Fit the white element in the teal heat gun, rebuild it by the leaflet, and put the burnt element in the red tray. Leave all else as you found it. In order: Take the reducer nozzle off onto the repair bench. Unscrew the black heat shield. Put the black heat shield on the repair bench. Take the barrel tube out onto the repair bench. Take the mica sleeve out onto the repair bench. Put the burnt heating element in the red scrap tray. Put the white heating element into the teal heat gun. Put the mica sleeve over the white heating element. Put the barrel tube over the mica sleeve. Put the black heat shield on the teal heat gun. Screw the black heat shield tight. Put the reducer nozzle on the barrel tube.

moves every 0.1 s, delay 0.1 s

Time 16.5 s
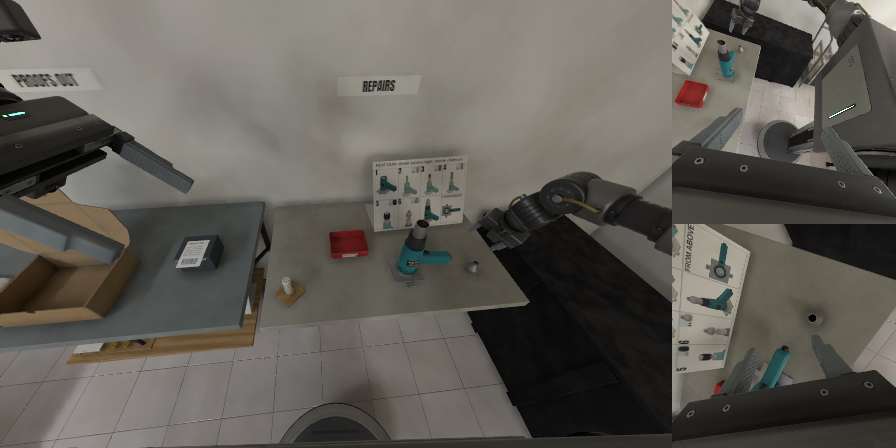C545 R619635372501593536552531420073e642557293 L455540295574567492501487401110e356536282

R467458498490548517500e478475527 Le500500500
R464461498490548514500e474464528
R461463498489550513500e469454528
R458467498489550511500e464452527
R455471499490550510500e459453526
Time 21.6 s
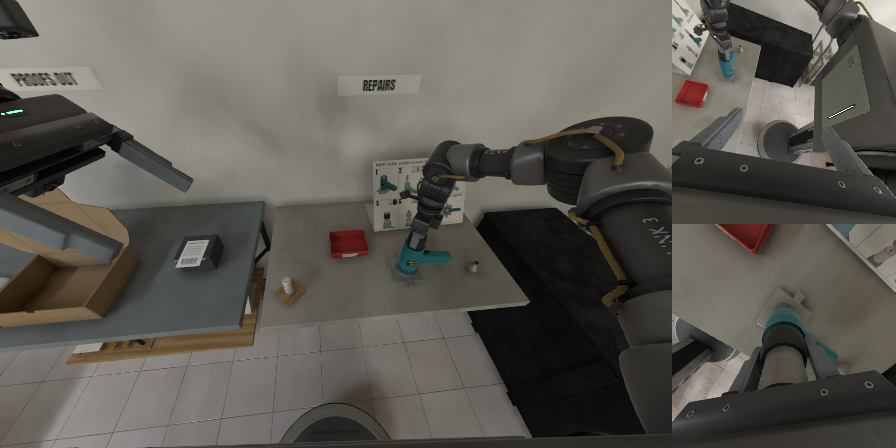C545 R568641372500600500549500587056e597543325 L455540295574567492501487401110e357536282

R501496500500442500500
R501496500500446500500
R501496500500464500500
hold
hold
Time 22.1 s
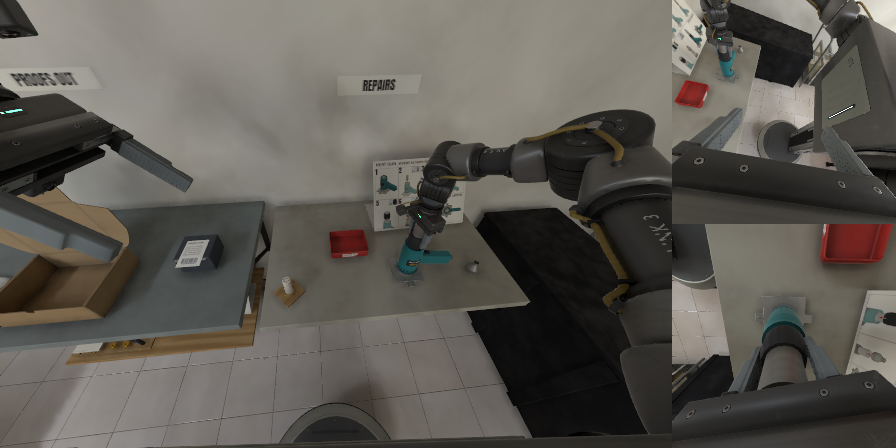C545 R568641372500600500460500592056e596541325 L455540295574567492501487401110e357536282

hold
R500500499500500500500
hold
hold
hold
R501500499500500500510
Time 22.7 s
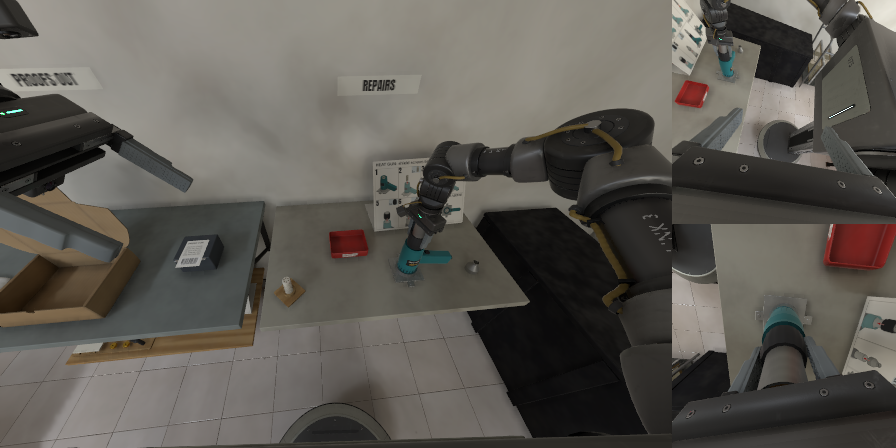C545 R568641372500600500459500591056e596541325 L455540295574567492501487401110e356536282

R501500499500500500508
hold
hold
R499499501500510500500
R500498501500532500500
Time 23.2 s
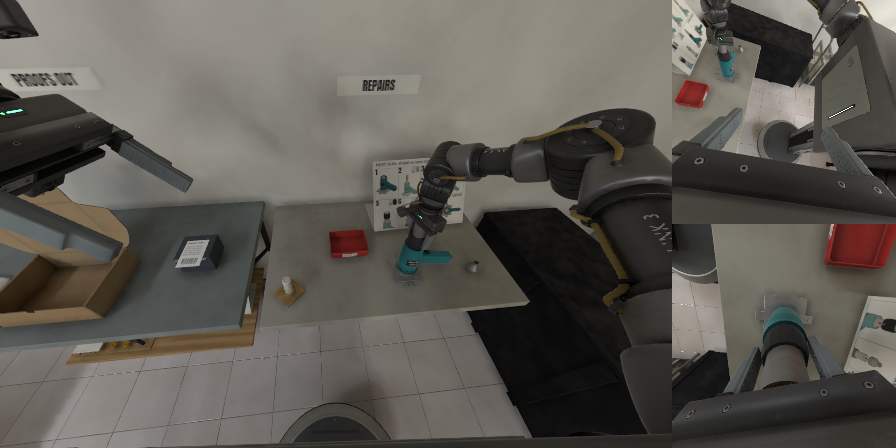C545 R568641372500600500463500593064e596541325 L455540295574567492501487401110e356536282

R500498500500552500500
R500500500500562500500
R501501500501564500500
R501501500500563500500
R500501500500562500500
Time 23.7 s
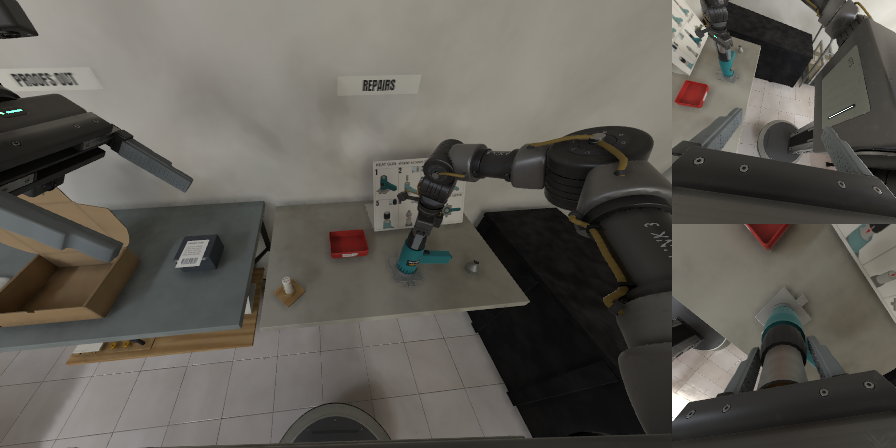C545 R569641372500600500561500580064e599547325 L455540295574567492501487401110e356536282

R499500500500563500500e501508500
R500500499500564500500e502502500
R500499500500564500500e501499500
R500500500500563500500e499503500
R500500500500563500500e499502500
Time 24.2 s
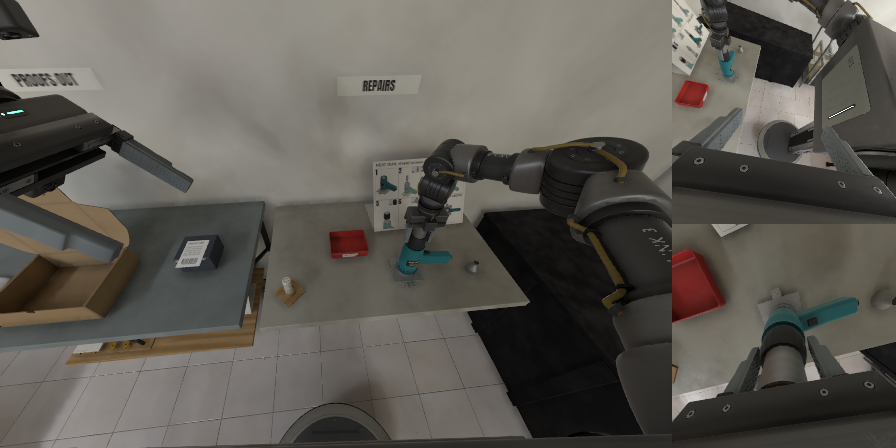C545 R568641372500600500598500482064e599549325 L455539295574567492501487401110e357536282

R500499500500564500500e499499500
R500500500500563500500e501499501
R500501499500563500500e499499500
R500500500500564500500e502498500
R500500500500563500500e500501500
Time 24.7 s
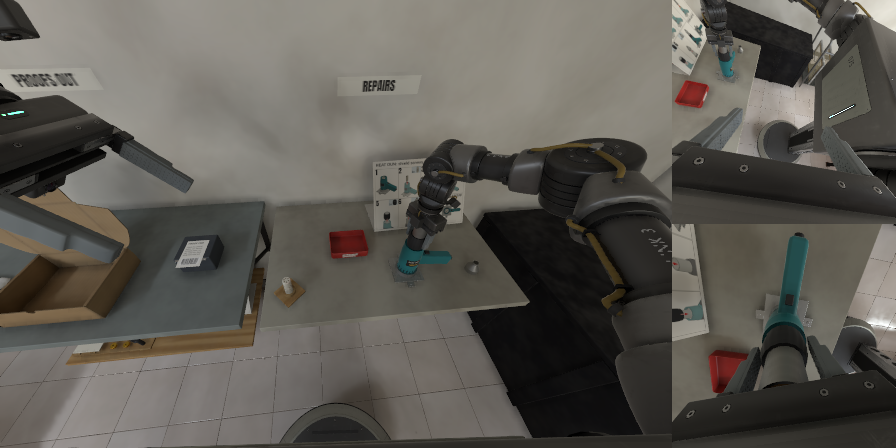C545 R568641372500600500527500404064e599549325 L455540295574567492501487401110e357536282

R500499500500563500500e500500500
R500500499500564500500e500499500
R500500499500564500500e500499500
R500500500500563500500e500503500
R500499500500563500500e500501500
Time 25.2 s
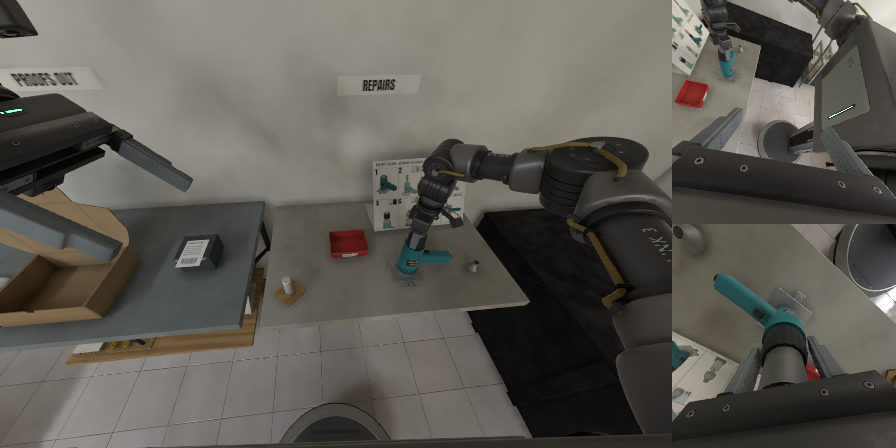C545 R568641372500600500425500434064e599550325 L455540295574567492501487401110e357536282

R500500500500554500460
R500500500500532500460
R501501500500511500460
R500499500500501500460
R501499500500500500490
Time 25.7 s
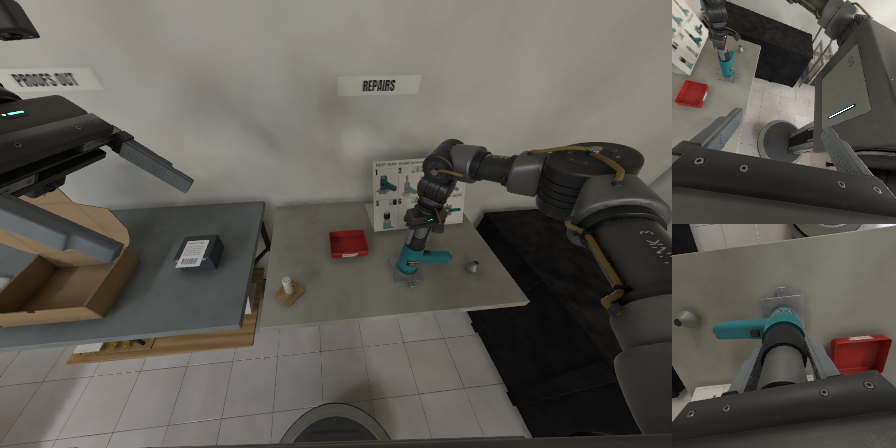C545 R568642372500600499402500478056e600551325 L455540295574567492501487401110e356536282

R501499500500500500490
R501499500500490500490e499495500
R501499500500467500500
R500499500500447500500
R500499500500439500500e498484500
R500499500500437500500
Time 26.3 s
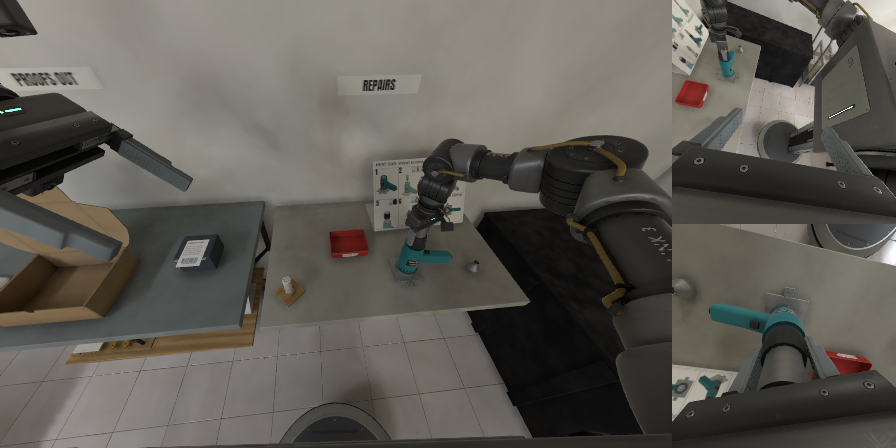C545 R568641372500600500425500433056e599547325 L455540295574567492501487401110e357536282

R501499500500436500500
R501498500500436500500
R501498500500437500500e498493500
R501498500500437500500e499497500
R501498500500437500500e500501500
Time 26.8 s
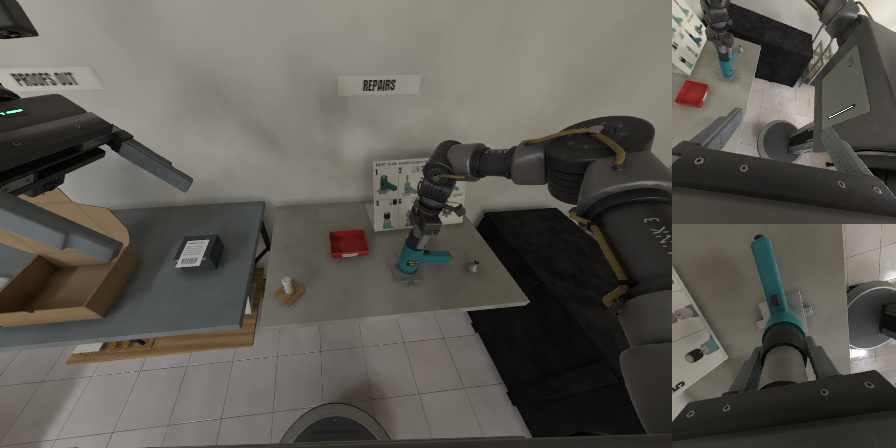C545 R568641372500600500527500404056e597543325 L455540295574567492501487401110e357536282

R501498500500436499500e500500500
R501498500500437499500e500499500
R501498500500437499500e500500500
R501497500500438499500e500500500
R501497500500437499500
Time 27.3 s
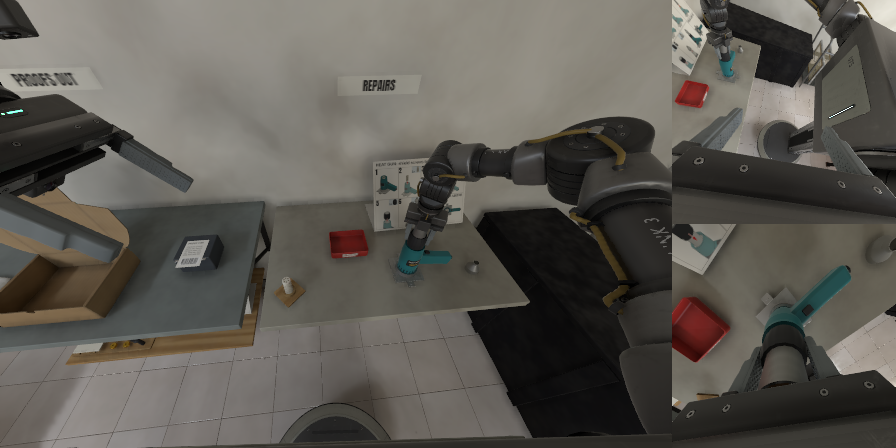C545 R568641372500600500596500471056e597543325 L455540295574567492501487401110e356536282

R501497500500437499500e499497500
R501497500500437499500
R501497500500437499500e499498500
R501497500501437499500e500500500
R501497500501437500500e503500499
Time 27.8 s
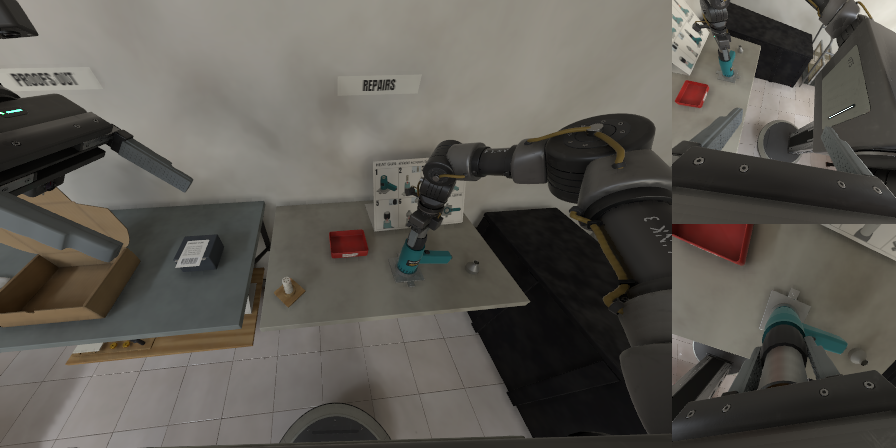C545 R568641372500600500568500573056e597542325 L455540295574567492501487401110e357536282

R501497500501436500500e499496500
R501496500501437500500
R501496500501446500500
R501496500501469500500
R501496500501489500500
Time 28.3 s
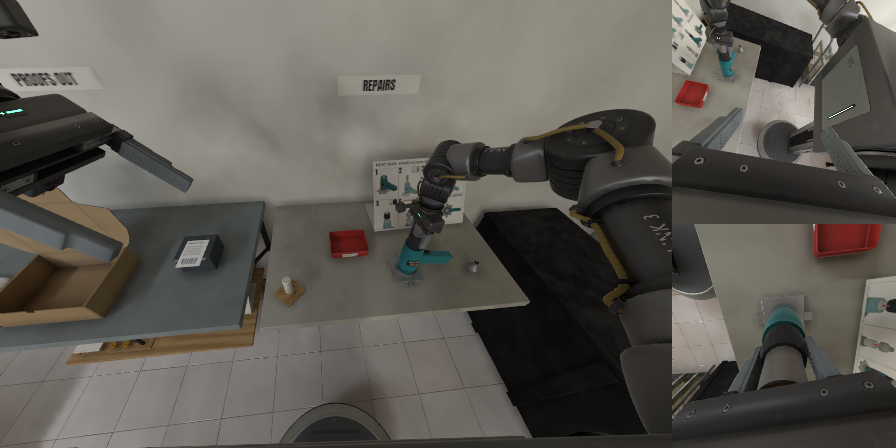C545 R568641372500600499469500595056e596540325 L455540295574567492501487401110e357536282

hold
hold
R500499499500500500500
hold
hold
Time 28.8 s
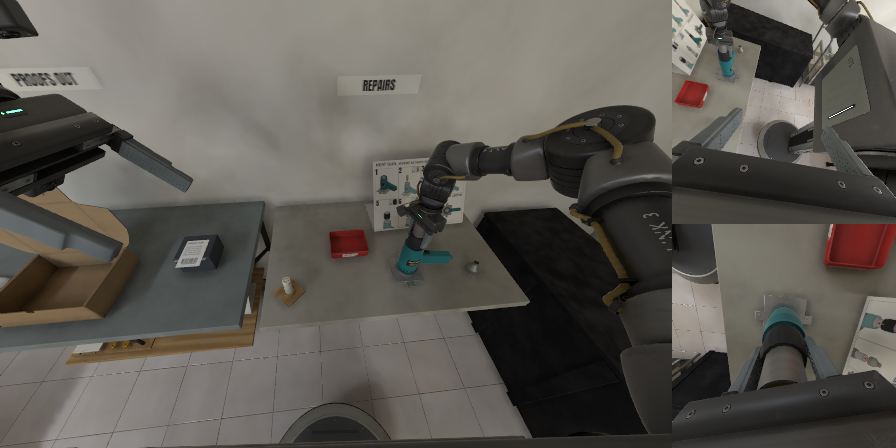C545 R568641372500600499459500591056e595540325 L455540295574567492501487401110e356536282

hold
R500499499500500500510
R500499499500500500508
hold
hold
hold
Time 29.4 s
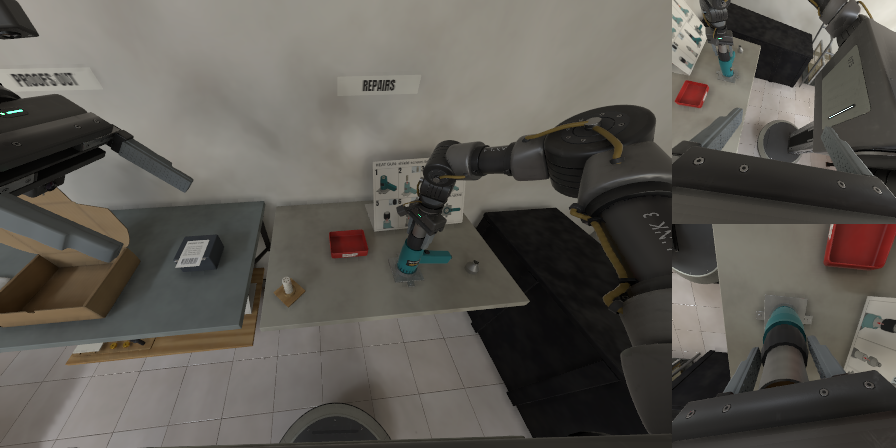C545 R568641372500600499459500591064e595539326 L455540295574567492501487401110e356536282

R500500501501516500500
R501499501501540500500e509515499
R501499500500557500500
R501500499500562500500
R500501500500563500500
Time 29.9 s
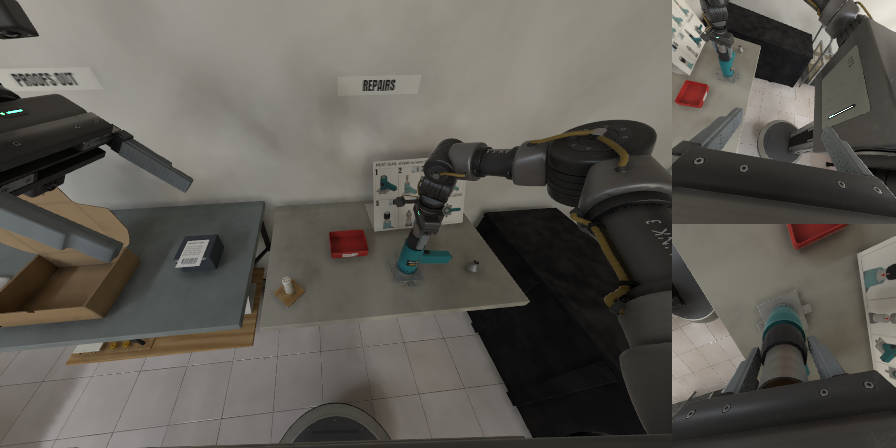C545 R568640372500600500526500597064e598545325 L455540295574567492501487401110e356536282

R500501500500563500500e502509500
R500501500500563500500
R500500500500563500500
R500501499500563500500e501503500
R500500500501564500500e501496500
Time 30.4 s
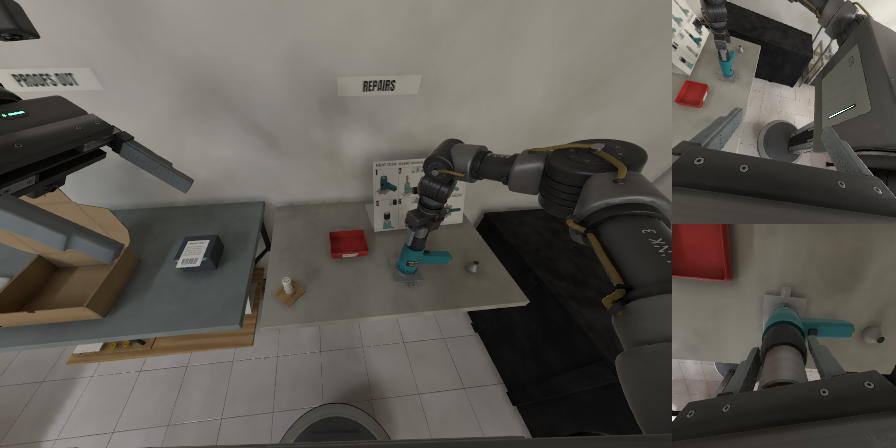C545 R568641372500600500598500519064e600550325 L455540295574567492501487401110e356536282

R500500500501563500500e501497500
R500499500500563500500e501498500
R500500500500563500500
R500500500500563500500e499502500
R500499500500563501500e501497500
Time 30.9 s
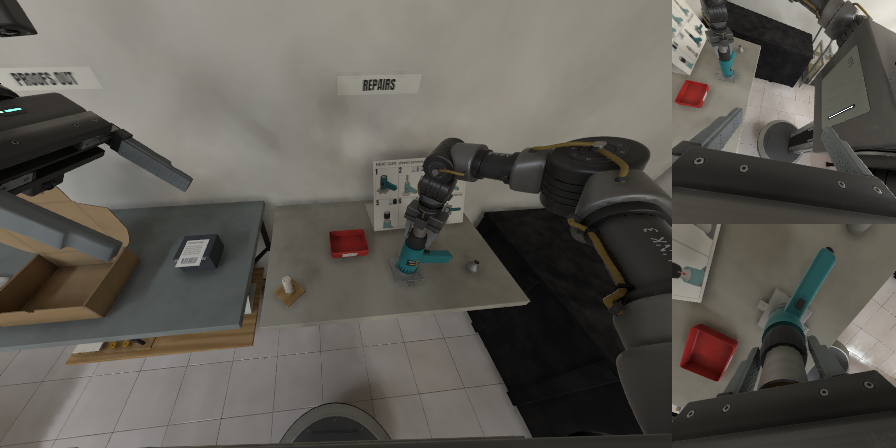C545 R569640372500600500560500420064e600549325 L455539295574567492501487401110e357536282

R500499500500563501500e500497500
R500500499500564500500e499501500
R500501499500563500500e500501500
R500500500500563500500e499498500
R500499501500563500500e500498501
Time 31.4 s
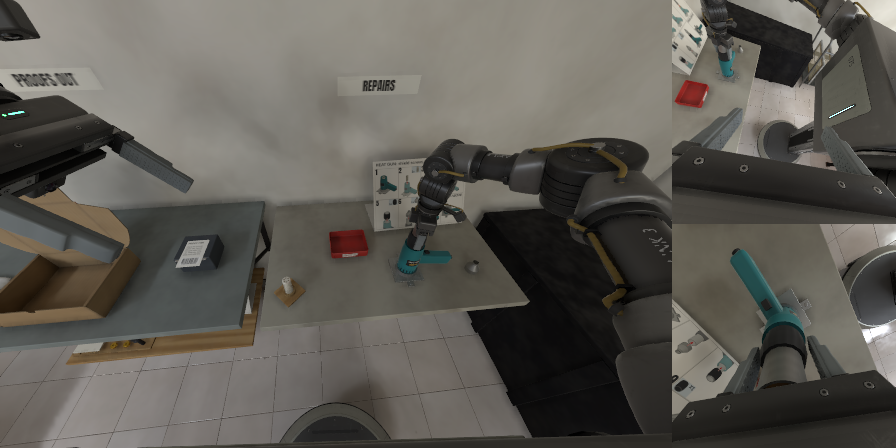C545 R568641372500600500455500411064e600549325 L455540295574567492501487401110e356537282

R500500500500563500500e501501500
R500499500500564501460e502499500
R500500499500548501460
R500499500500524500460
hold
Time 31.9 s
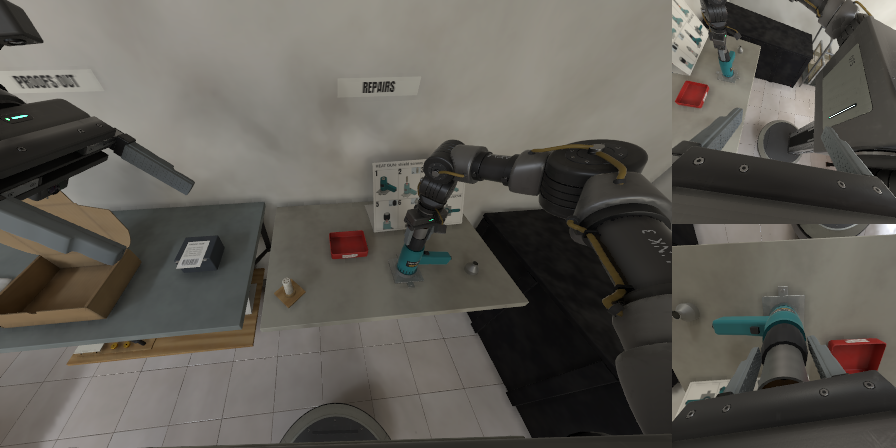C545 R568642372500600500403500477055e600551325 L455541295574567492501487401110e356537282

R501501500500501500460
R501501500500500500490
R501501500500500500490
R501501500500484500490
R501500500500460500500e497490500
R501500500500443499500
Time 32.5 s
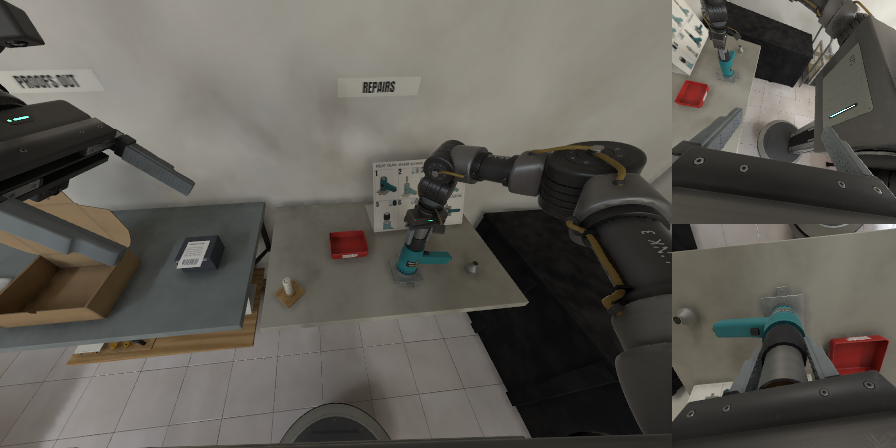C545 R568642372500600500407500464055e599549325 L455541295574567492501487401110e356537282

R501500500500438499500
R501500500500436499500e494485501
R501500500500436499500
R501500500500437499500e496494501
R501500500500437499500e500500500
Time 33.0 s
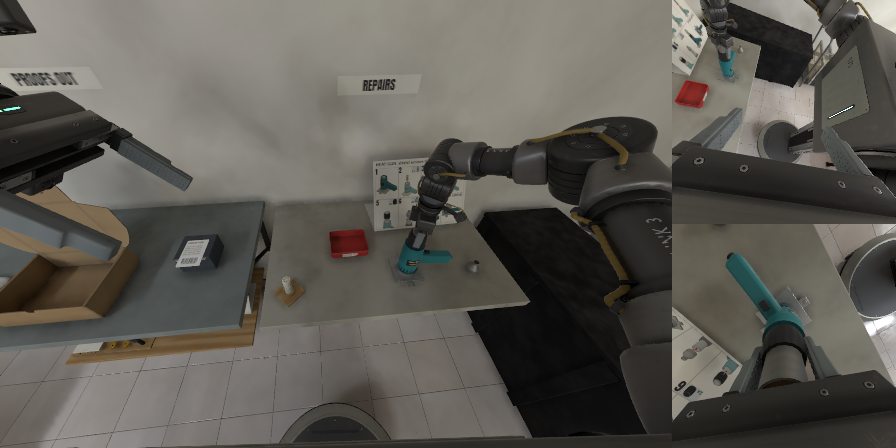C545 R568641372500600500489500401055e597542325 L455540295574567492501487401110e357536282

R501499500500436499500e501502500
R501499500501436499500
R501499500501437499500e499497500
R501499500501437499500e500500500
R501499500501437500500e500500500
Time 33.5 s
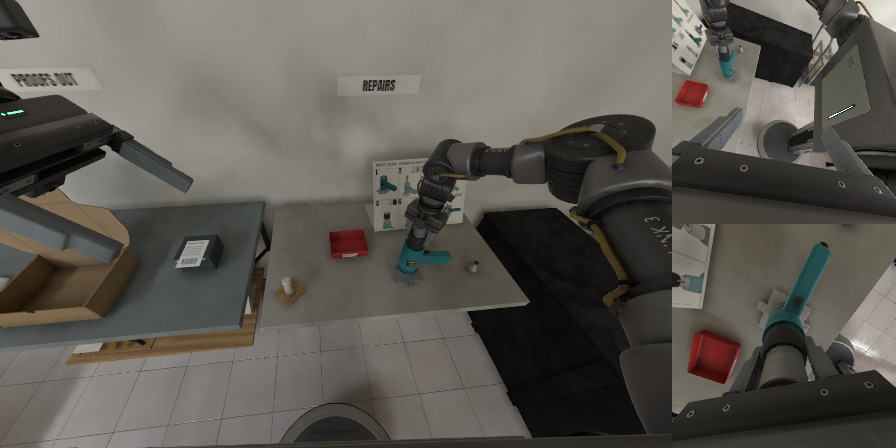C545 R568641372500600499584500447055e597542325 L455540295574567492501487401110e357536282

R501499500501437500500e500499500
R501499500501437500500e500500500
R501498500501436500500e503500499
R501498500501437500500e500499500
R501498500501437500500e500499500
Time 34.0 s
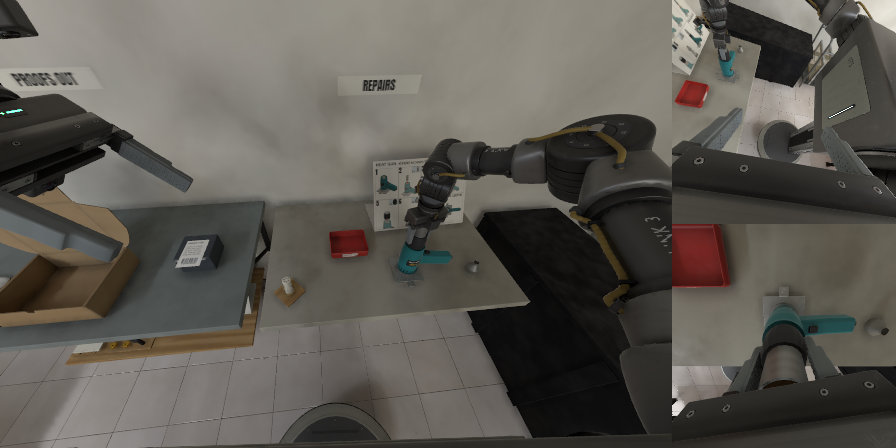C545 R568640372500600499591500542055e597542325 L455540295574567492501487401110e357536282

R501498500501437500500e500499500
R501498500500437500500e502498499
R501498500500437500500e503500499
R501498500500437500500
R501498500500452500500
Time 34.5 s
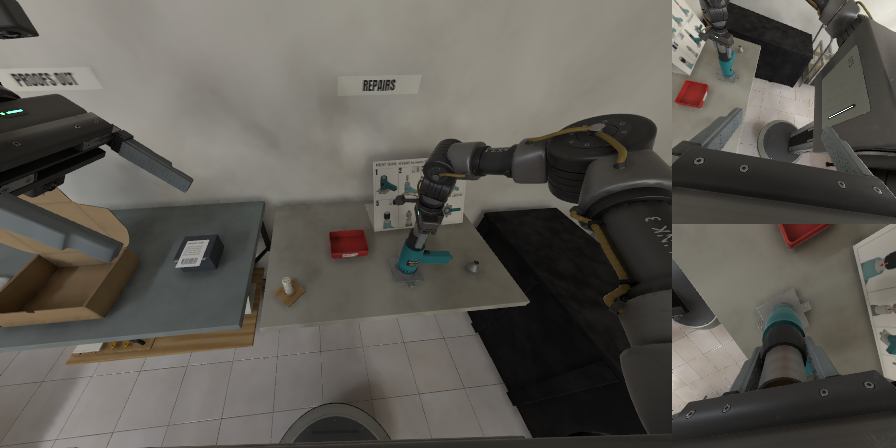C545 R568640372500600500502500600055e597542325 L455540295574567492501487401110e357536282

R501498500500476500500
hold
hold
R501500500500500500500
hold
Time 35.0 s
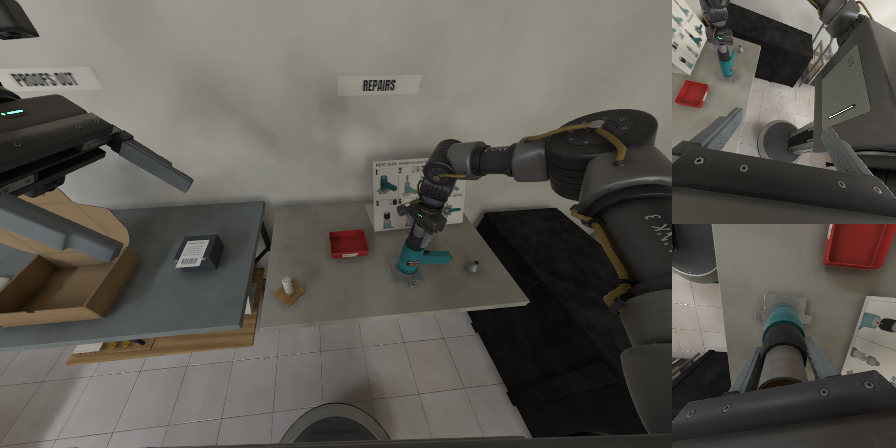C545 R568640372500600500459500591055e596541325 L455540295574567492501487401110e357536282

hold
hold
hold
R501500500500500500500
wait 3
R501500500500500500510
R501500500500500500509
hold
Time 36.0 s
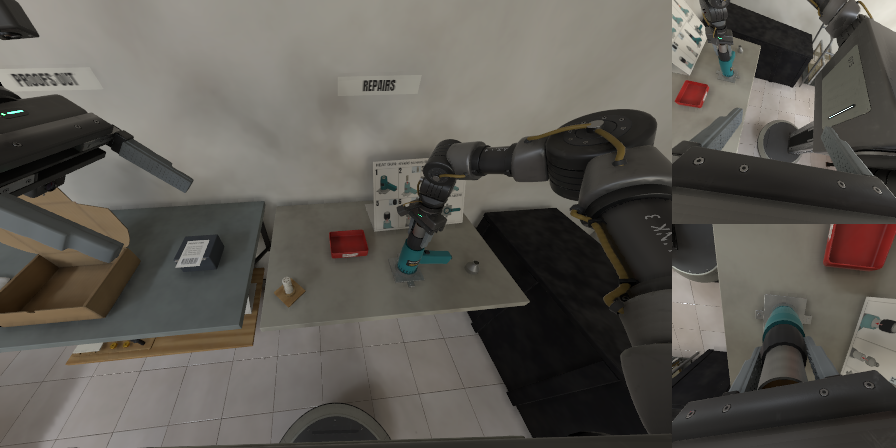C545 R568640372500600500458500591055e596541325 L455540295574567492501487401110e357536282

R500500500500501500500
R499500500500509500500
R499499500500531500500
R500499500500551500500
R500500500501561500500
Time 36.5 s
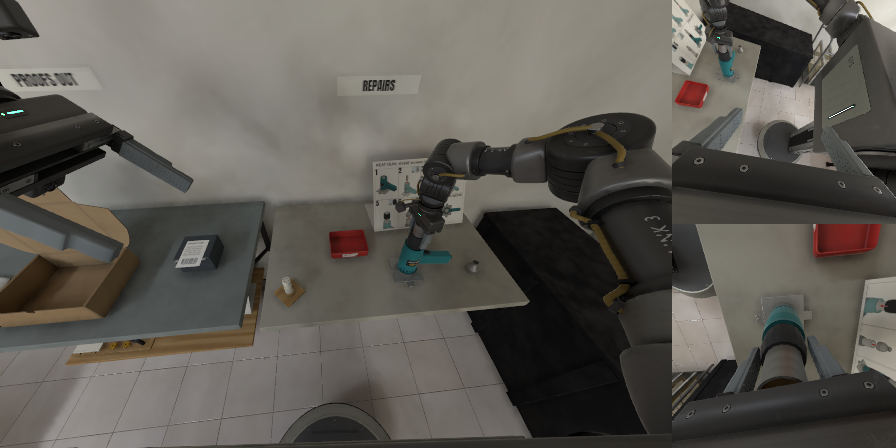C545 R568640372500600500485500599064e597542325 L455540295574567492501487401110e357536282

R500501500501563500500
R500501499500564501500
R500501500500563501500
R500500500500563500500e501505500
R500500500500563500500e500502500
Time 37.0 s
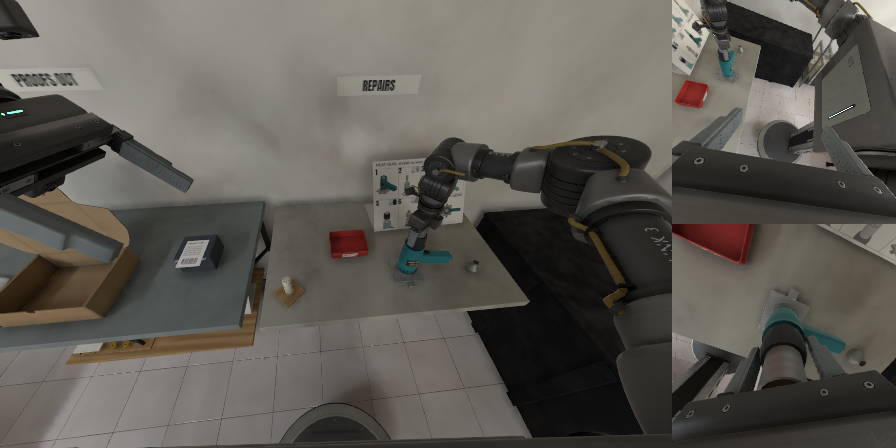C545 R568641372500600500587500549064e600549325 L455540295574567492501487401110e356536282

R500499500500564500500e500500500
R500500499500563500500e500499500
R500500500500563500500e500497500
R500500500500563500500e500497500
R500500500500563500500e501499500
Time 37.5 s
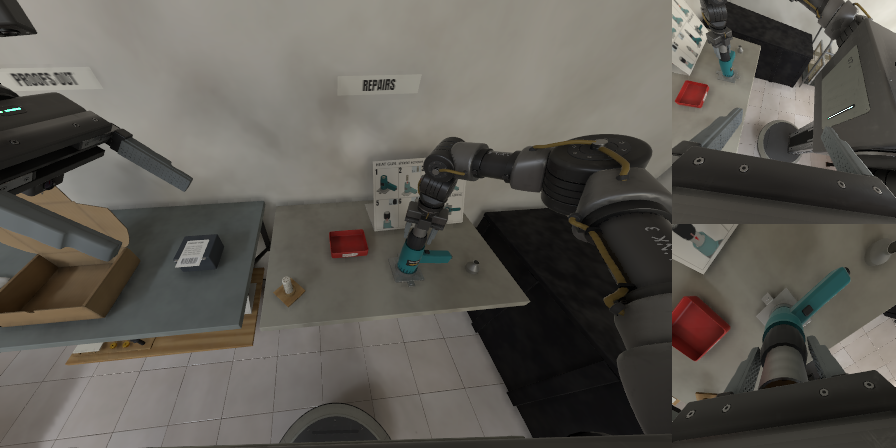C545 R568640372500600500582500443064e599548325 L455539295574567492501487401110e357536282

R500499500500564500500e501501500
R500500500500563500500e501500500
R500501499500563500500
R500500500500563500500e501499500
R501500500500563500500e501499501
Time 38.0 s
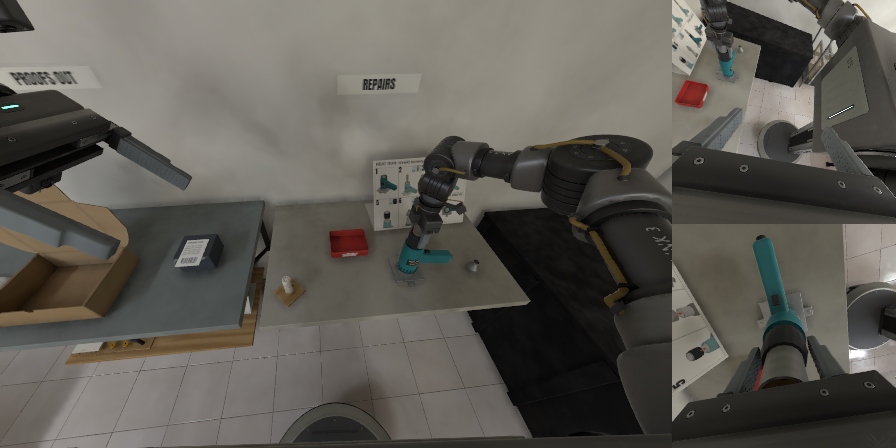C545 R568640372500600500484500401064e600549325 L455539295574567492501487401110e357536282

R500499500500563500500e500498501
R500501499500563500500e501498500
R500501499500563500500e500500500
R500499500500556501460e501498499
R500499501500534501460
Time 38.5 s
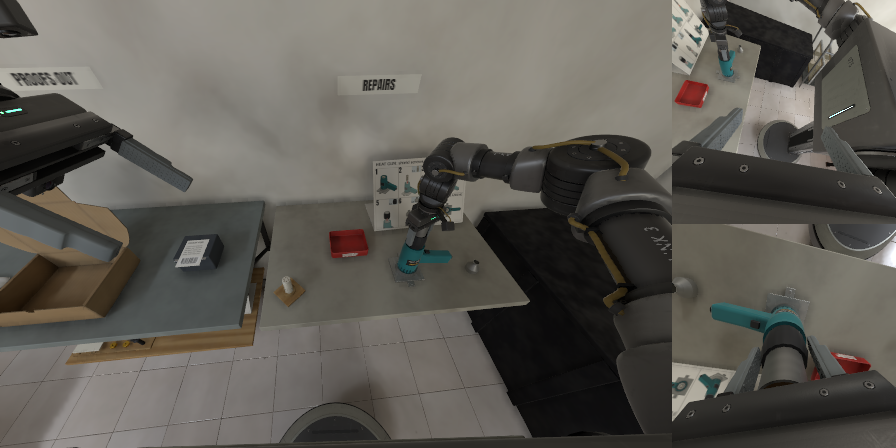C545 R568640372500600500406500467063e600548325 L455539295574567492501487401110e357536282

R500500500500513500460
R501500500500502500490
R501500500500492500490
R501499500500470500490
R501499500500449500500e496487501
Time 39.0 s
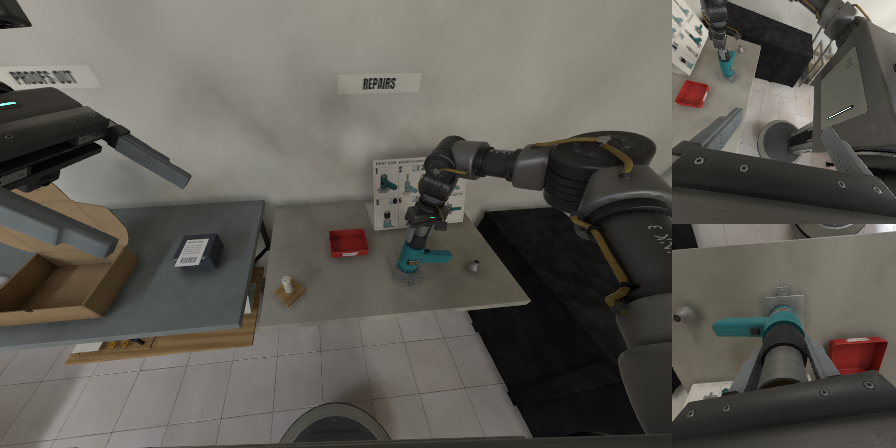C545 R568639372500600500408500462056e600547325 L455539295574567492501487401110e357535283

R501499500500439499500
R501498500500437499500
R501498500500436499500
R501498500500436499500e497492500
R501498500500437499500e499497500
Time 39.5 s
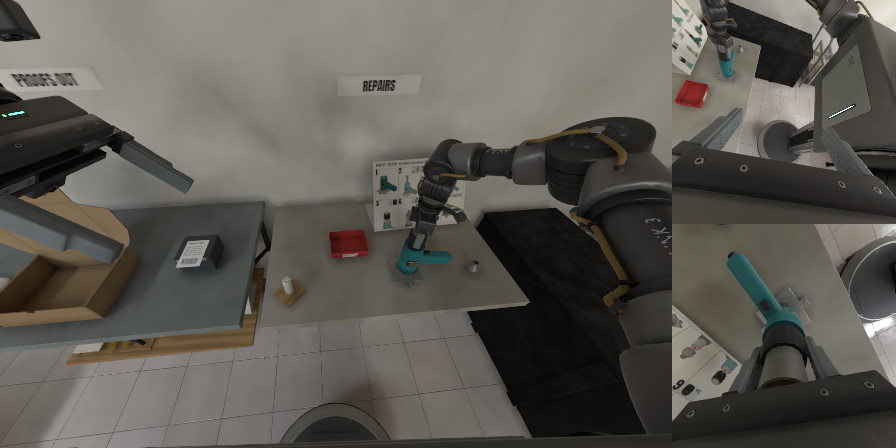C545 R568641372500600500492500400056e597542325 L455540295574567492501487401110e357536282

R501497500500438499500e500500500
R501497500500437499500
R501497500501436499500e499497500
R501497500501436500500e502498499
R501496500500437500500e502498499
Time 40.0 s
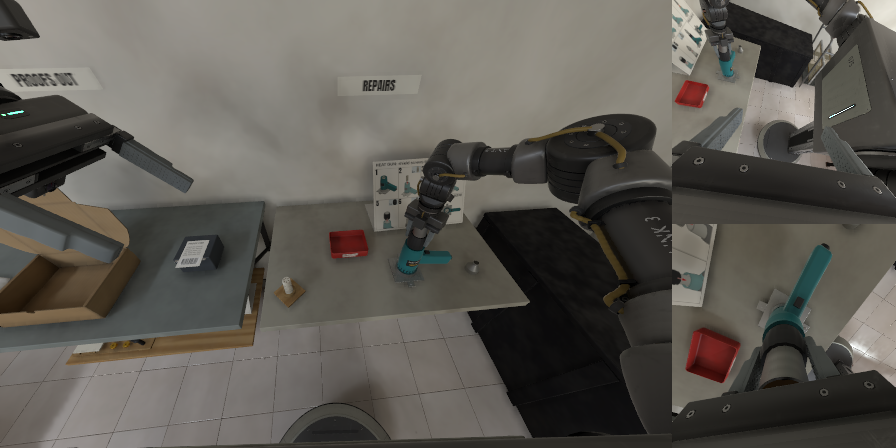C545 R568641372500600499579500439056e597542325 L455540295574567492501487401110e357536282

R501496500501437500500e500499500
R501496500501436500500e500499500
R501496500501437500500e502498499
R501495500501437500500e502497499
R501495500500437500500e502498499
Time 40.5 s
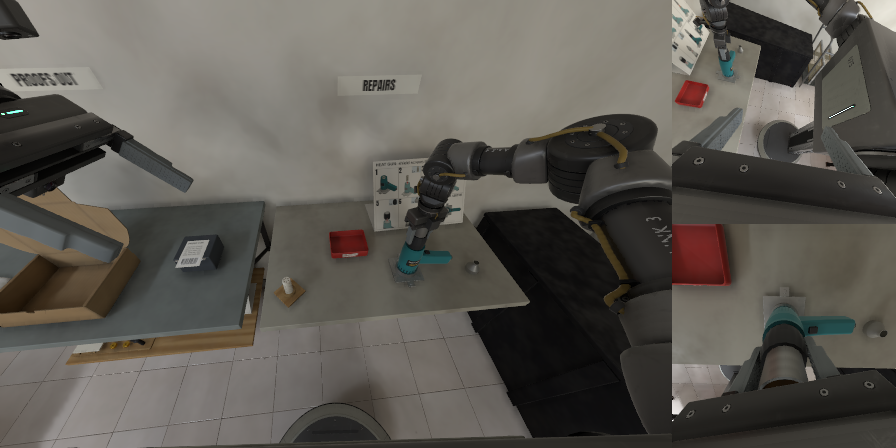C545 R568640372500600500584500554056e597542325 L455540295574567492501487401110e357536282

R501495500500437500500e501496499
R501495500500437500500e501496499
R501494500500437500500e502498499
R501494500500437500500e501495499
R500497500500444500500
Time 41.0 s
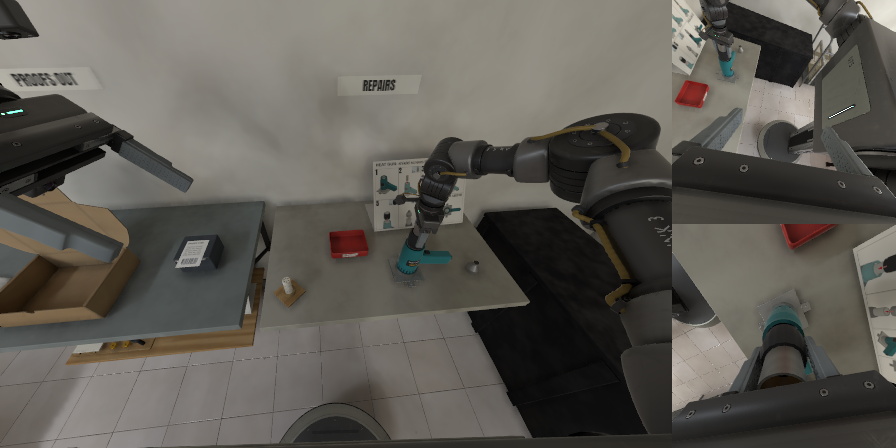C545 R569639372500600500489500599056e597541325 L455540295574567492501487401110e356536282

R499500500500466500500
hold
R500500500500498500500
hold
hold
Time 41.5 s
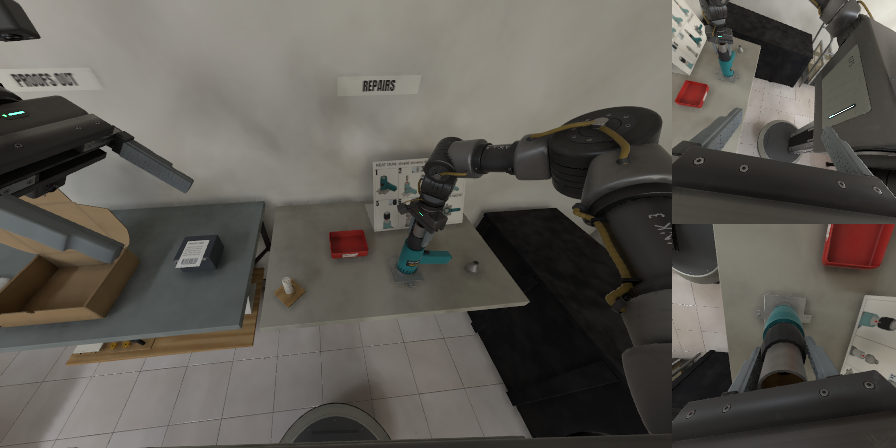C545 R568639372500600500460500591055e596540325 L455540295574567492501487401110e356537282

R500495499
R500487500
R500474500
R500457500
R499445499
R499453497
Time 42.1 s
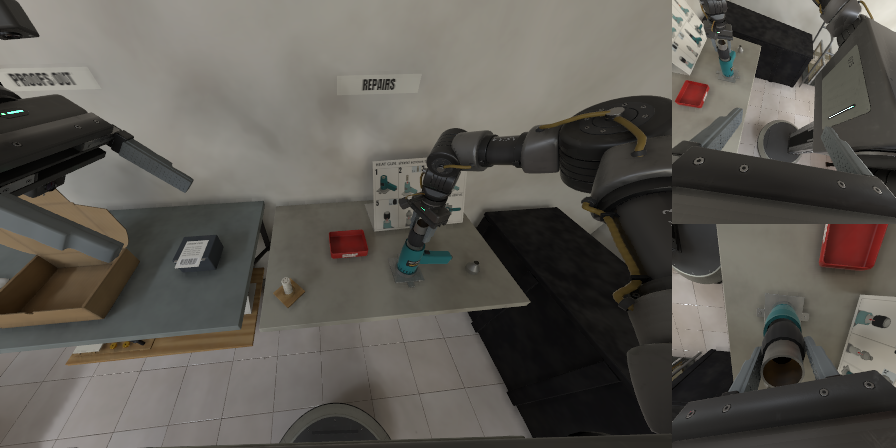C545 R568628372500600500459500591055e597531323 L455540295574567492501487401110e356536282

R499461499
R498468502
R488477500499501500500
R474485496500502500500
R459497493500505500500
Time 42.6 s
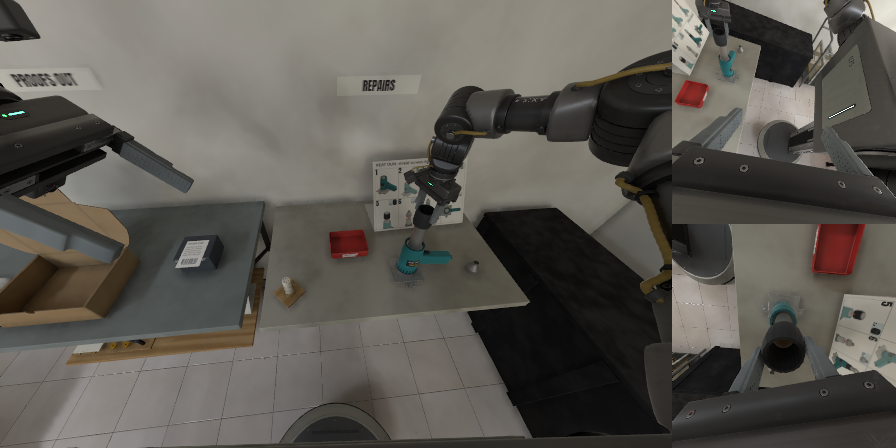C545 R565612372500600500460500592055e594522321 L455540295574567492501487401110e356537282

R450510493500508500500
R448523493500510500500
R450530493500511500500
R453535492500512501500
R456538492500512501500
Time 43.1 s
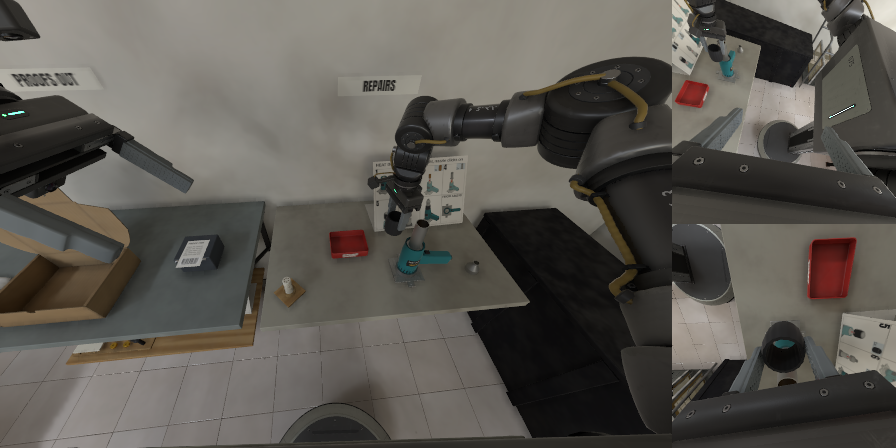C545 R541620368500600500475500597055e580531327 L455540295574567492501487401110e357537282

R459541492501511500500
R461542492501511500500
R463545492500511500500
R465547493500512500500
R469548493501512500500
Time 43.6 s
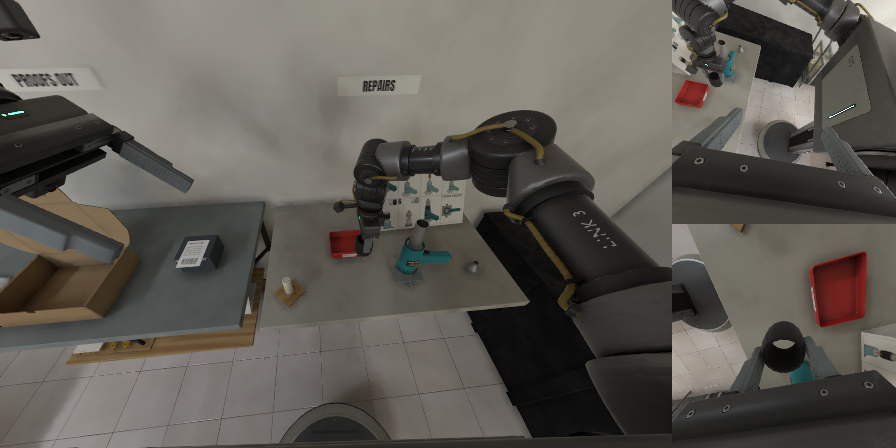C545 R522640365500600500494500600055e566545331 L455540295574567492501487401110e357536282

R472550493501511501500
R476552494501510501500
R480553496500509500500
R487548498500506500500
R494539499
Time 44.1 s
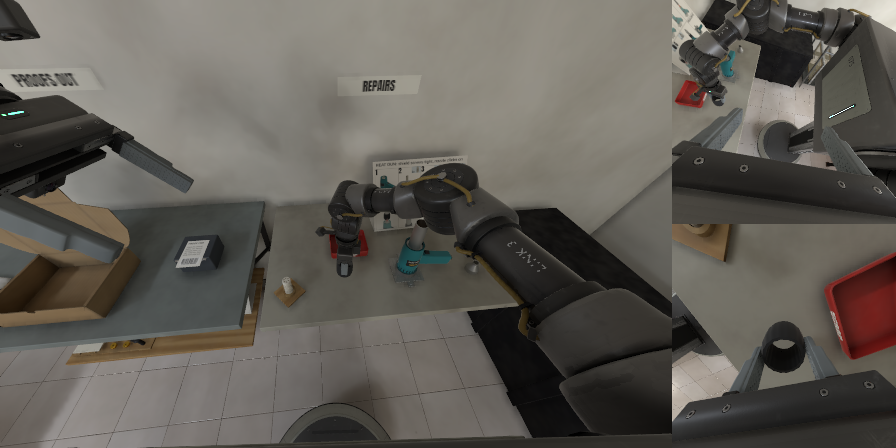C545 R508668362500600499514501599055e547570328 L455540295574567492501487401110e356536282

R499526500
R500516500501500500500
R501510500
hold
hold
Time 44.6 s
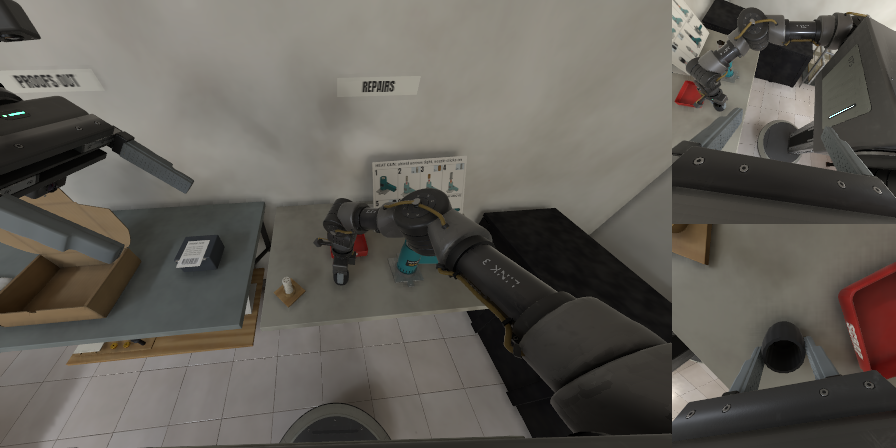C545 R506677363500600500515500599055e544575327 L455540295574567492501487401110e356537283

hold
hold
R501508500
R501506500
R501504500
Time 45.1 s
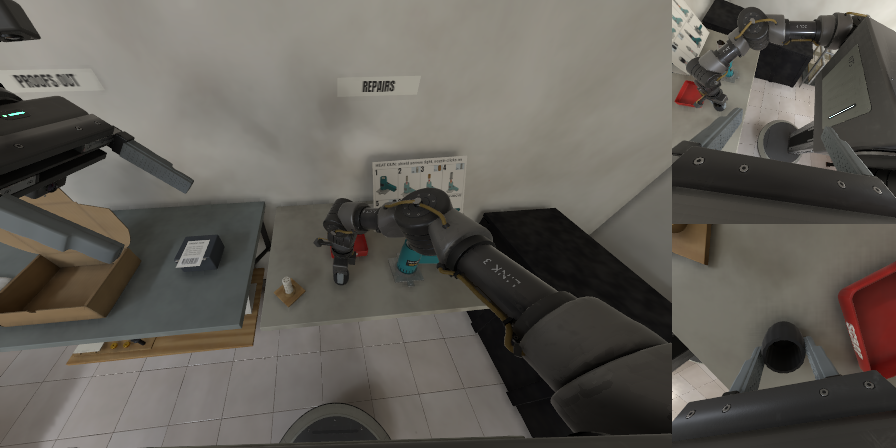C545 R507676362500600500515500599055e545574327 L455540295574567492501487401110e356537283

R501502500500500500512
hold
R501501500
R501501500
R501498500
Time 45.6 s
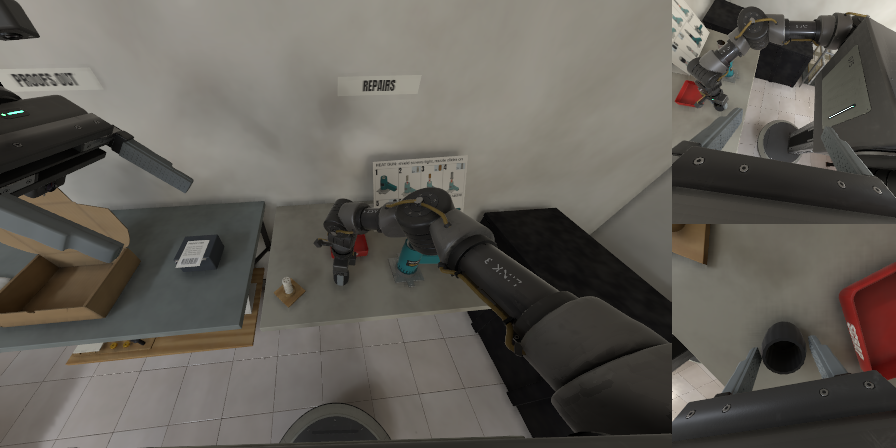C545 R507677361500600500515500599067e546574326 L455540295574567492501487401110e357536282

R501493500
R500485500
R501471500500501500500
R504460501501503501490
R511452502503509503500
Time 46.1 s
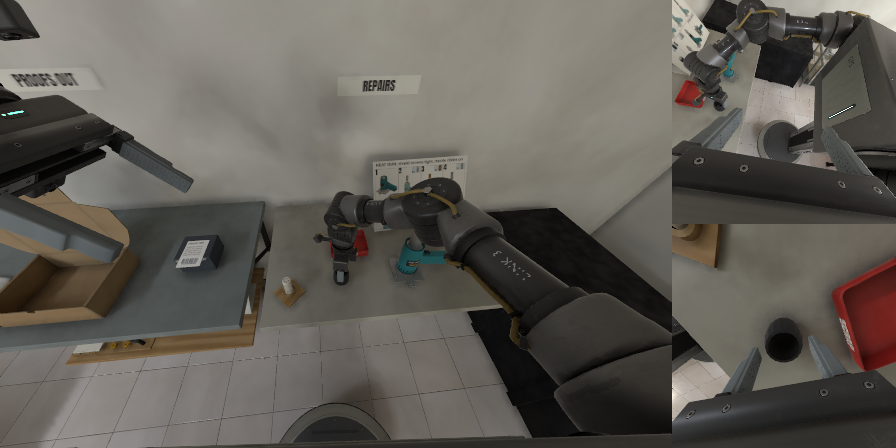C545 R508666362500600501517499599067e551566329 L455540295574567492501487401110e357537282

R518450503505515506500
R526449506507521509500
R531452507508524510500e564471500
R535455508508526510500
R537457508508526510500
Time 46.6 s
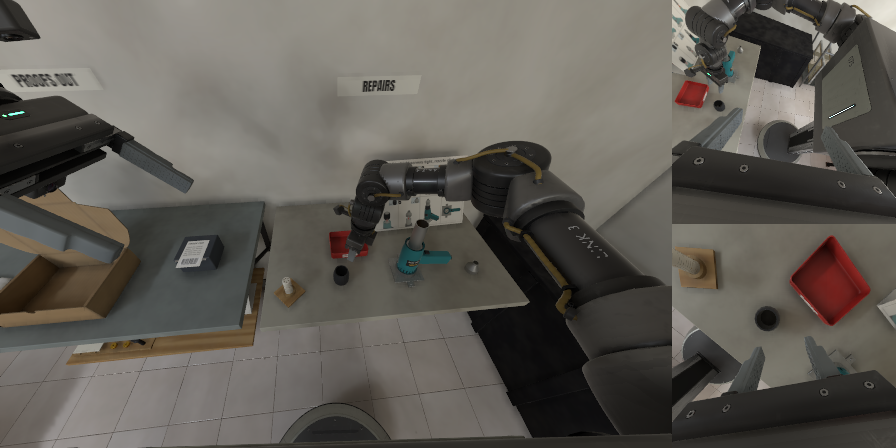C545 R520642365489598516551492585057e580551330 L455540295574567492501487401110e356537282

R540460509508525510500
R542462509509525509500
R545465510509526509500
R547468510509526510500
R550472511509526510500
